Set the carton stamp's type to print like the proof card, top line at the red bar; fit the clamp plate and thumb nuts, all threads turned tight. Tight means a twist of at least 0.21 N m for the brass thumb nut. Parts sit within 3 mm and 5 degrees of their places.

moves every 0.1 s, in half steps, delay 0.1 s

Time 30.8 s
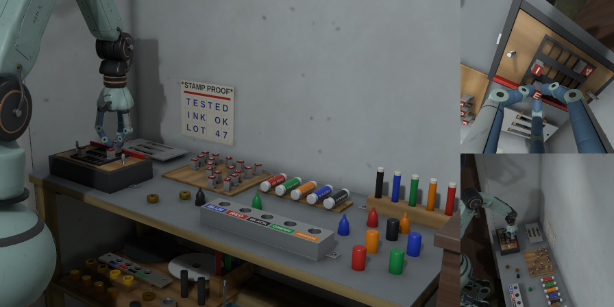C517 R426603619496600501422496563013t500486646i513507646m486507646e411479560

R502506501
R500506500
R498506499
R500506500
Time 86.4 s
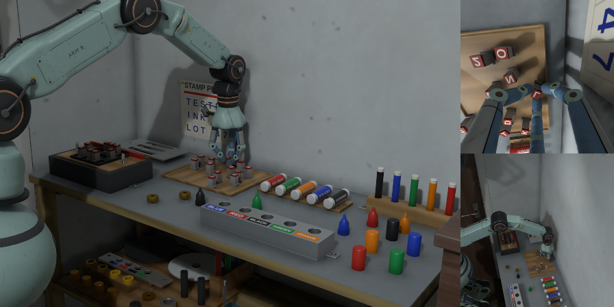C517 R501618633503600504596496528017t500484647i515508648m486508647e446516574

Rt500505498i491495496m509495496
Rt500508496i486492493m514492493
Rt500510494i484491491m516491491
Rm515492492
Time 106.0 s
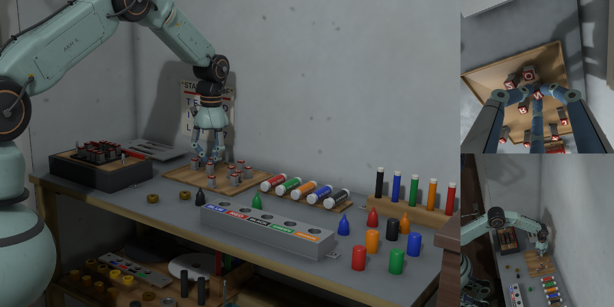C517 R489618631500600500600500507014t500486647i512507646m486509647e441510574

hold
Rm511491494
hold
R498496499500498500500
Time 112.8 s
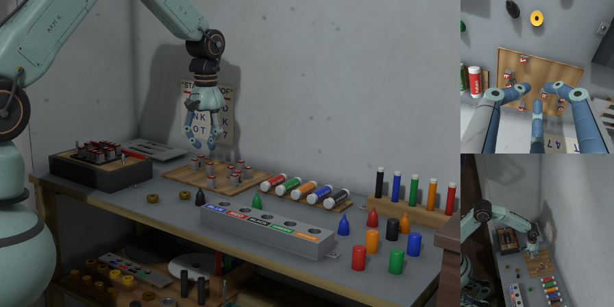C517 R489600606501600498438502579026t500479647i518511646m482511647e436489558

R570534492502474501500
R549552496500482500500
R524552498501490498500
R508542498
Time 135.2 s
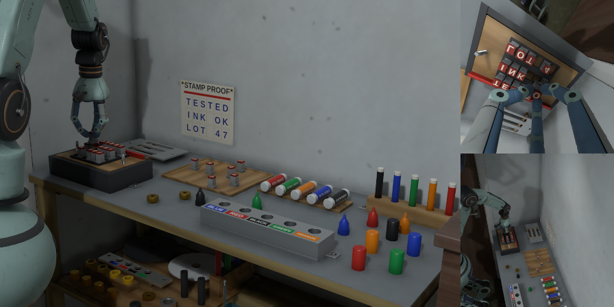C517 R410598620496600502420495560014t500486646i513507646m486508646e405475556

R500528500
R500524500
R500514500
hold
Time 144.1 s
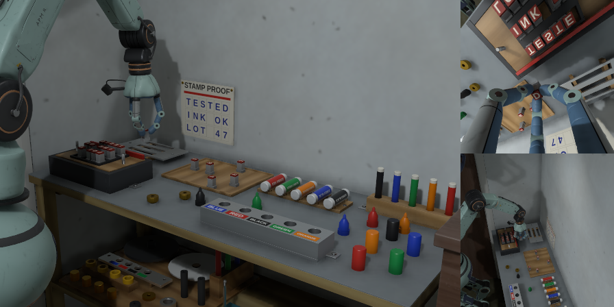C517 R440596625505600497523501597013t500484646i511506646m486508646e416481562

R387500521497492501500i493496496m509493495
R404500520497494501500t500509496i492495495m510492494
R423500517498494499500t500510496i490494495m512491493
R446504512t500509496i492495496m510492494
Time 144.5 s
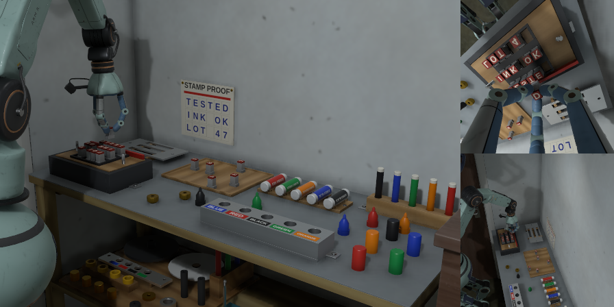C517 R417596629506600496518503598013t500484646i511506645m486508646e407480564

R468508507t500507497i494496497m508493495
R487518502
R497528501501498503500
R502530501
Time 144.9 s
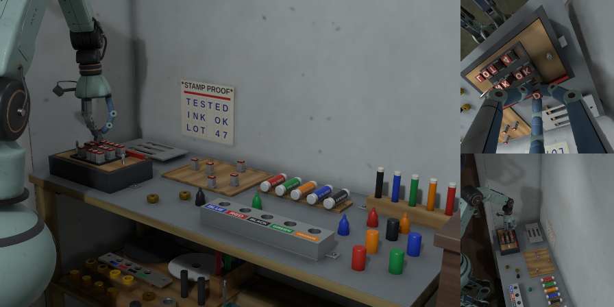C517 R411599630506600496517503599013t500484646i511506646m486508646e404481566

R502524501
R500512500
hold
hold
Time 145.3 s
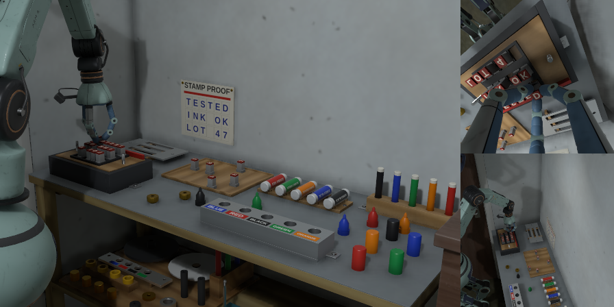C517 R411603631505600496516503599013t500484646i511506646m486508646e404483569

hold
hold
R501502498499496502500
R501504498499494502500
R500504500
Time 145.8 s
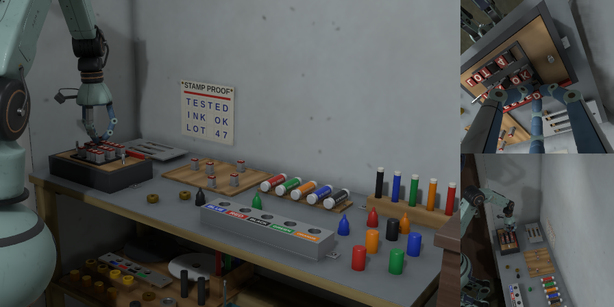C517 R411603630504600496514504599013t500484646i511506646m486508646e404483569

R500506500
R500506500
R500506500
R500506500
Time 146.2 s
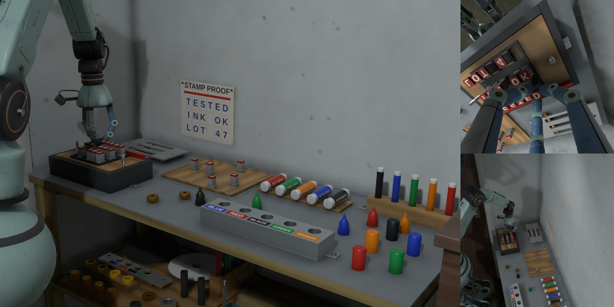C517 R411605630504600496513504599013t500484646i511506646m486508646e404484569

R500506500
hold
Ri495496497
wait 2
Rt500504498i497498499m504496498
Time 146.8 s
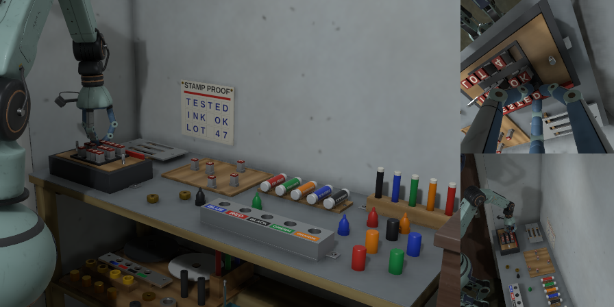C517 R411606630504600496513504599014t500484646i511506646m486508646e405484570

Rt500501500i499500500m500500501
Rt500498500i502501500m498501500
Rt500496500i504502500m497502500
hold
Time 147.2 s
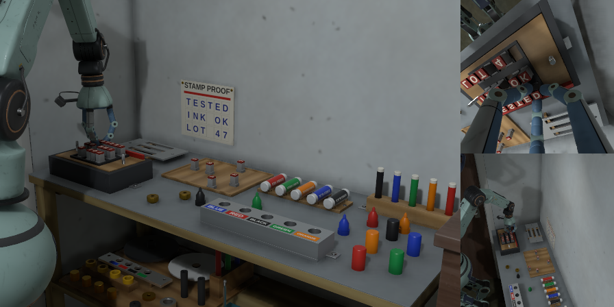C517 R411606630504600496514504599017t500482647i512507646m484509647e405484570

hold
Ri503502500
Ri503502500
Rm499501500
hold
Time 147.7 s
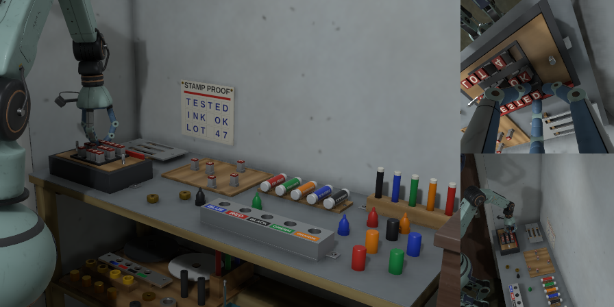C517 R411606630504600496514504599023t500480646i516509646m483510647e405484570

R500494500
R500486500
R501480498
R503476499
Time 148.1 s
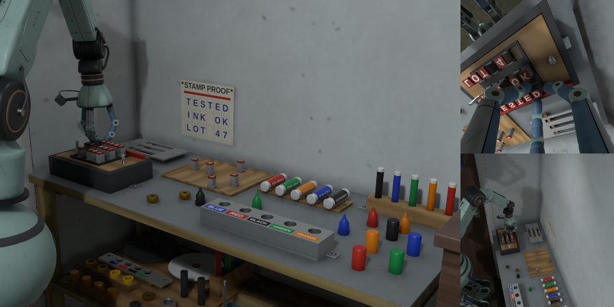C517 R411604630504600496513504599025t500480646i518510646m482511647e404483569

R513478494499498502500
R530488485499494502500
R552496475502488501500
R572500466502484501500
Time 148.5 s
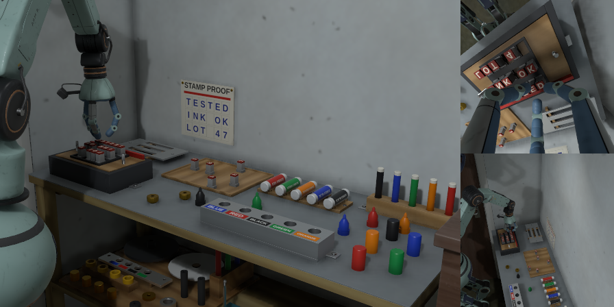C517 R414600629504600495511504599025t500480646i518510646m482511647e406481566

R590500458501482503500
R600500453501480503500
R611500447500478500500
R618500442500476500500
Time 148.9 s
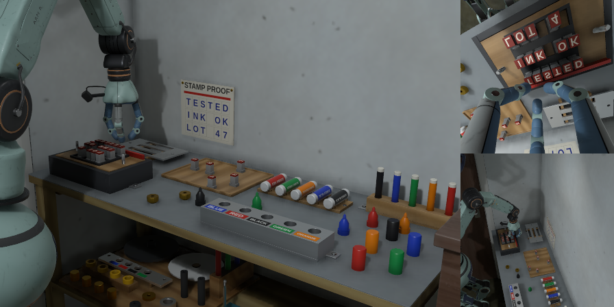C517 R433600620502600497498503600025t500480646i518510646m482511647e412479560

R622500440501474503500
R624500441501474503500
R618500442500474500500
R614500445501476498500
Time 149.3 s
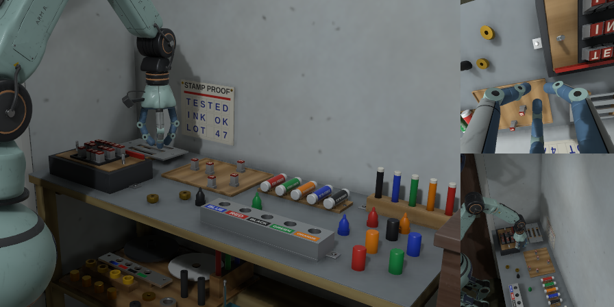C517 R459600607500600499479501598025t500480646i518510646m482511647e422480555

R604504450500478500500
R590510458500482500500
R573524467500484500500
R553544473500488500500
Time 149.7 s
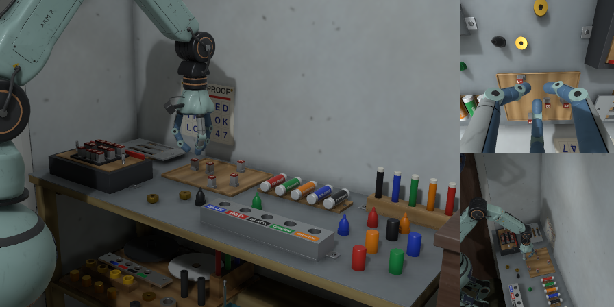C517 R482601596500600500464500593025t500480646i518510646m482511647e432483552

R533554484501494498500
R513548494501498498500
R503532499
R500514500
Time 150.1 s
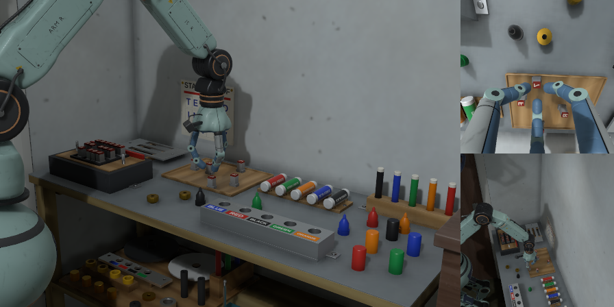C517 R490611593499600500458500591025t500480646i518510646m482511647e439490554

hold
hold
hold
R500510500
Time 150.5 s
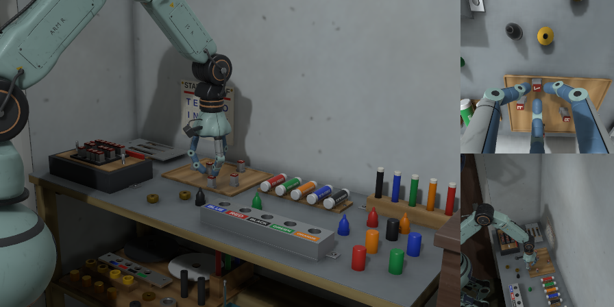C517 R490613593500600500458500591025t500480646i518510646m482511647e440490555

R501520498
R501524498
R498520499
R498512499
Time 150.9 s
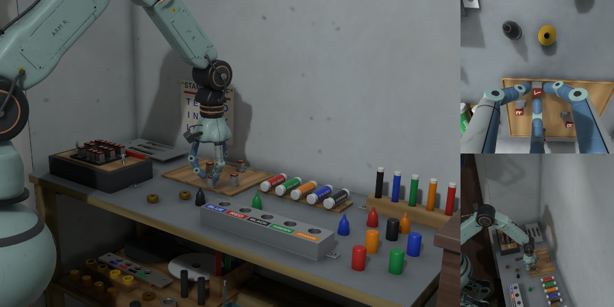C517 R490617592500600500458500591025t500480646i518510646m482511647e441492556

R500506500
hold
hold
R500500500t500504500i497498500m505497499
Rm505497499
